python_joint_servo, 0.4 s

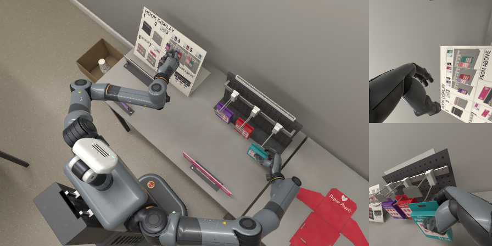R joints 80 67 -117 68 -149 -44 -50, 620 -243 174, -9 85 -52, 99 11 1, 22, tips 17 26 124, 25 64 125, 6 64 124, -14 43 56. L joints 21 59 -40 122 -20 -91 33, 569 341 311, 27 82 -50, -94 11 -32, 54, tips 17 -12 124, 27 -82 125, 6 -82 125, -13 -40 67. Torso joints 695. Base. Camera 176 -340 1584, 19 29 -94, 76 -65 -5
right.servo_j([1.396, 1.169, -2.035, 1.191, -2.600, -0.760, -0.879])
right.gripper.move(0.022)
right.move_thumb(0.017, 0.026, 0.124)
right.move_index(0.025, 0.064, 0.125)
right.move_middle(0.006, 0.064, 0.124)
right.move_ring(-0.014, 0.043, 0.056)
left.servo_j([0.369, 1.028, -0.700, 2.123, -0.357, -1.581, 0.580])
left.gripper.move(0.054)
left.move_thumb(0.017, -0.012, 0.124)
left.move_index(0.027, -0.082, 0.125)
left.move_middle(0.006, -0.082, 0.125)
left.move_ring(-0.013, -0.040, 0.067)
torso.move(0.695)
base.move(0.000, 0.000, 0.000)

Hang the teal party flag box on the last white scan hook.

right.servo_j([1.380, 1.110, -2.016, 1.103, -2.599, -0.776, -0.847])
right.gripper.move(0.007)
right.move_thumb(0.020, 0.051, 0.116)
right.move_index(0.024, 0.050, 0.121)
right.move_middle(0.006, 0.056, 0.121)
right.move_ring(-0.013, 0.043, 0.056)
left.move_thumb(0.017, -0.011, 0.124)
left.move_index(0.026, -0.082, 0.125)
left.move_ring(-0.013, -0.040, 0.066)
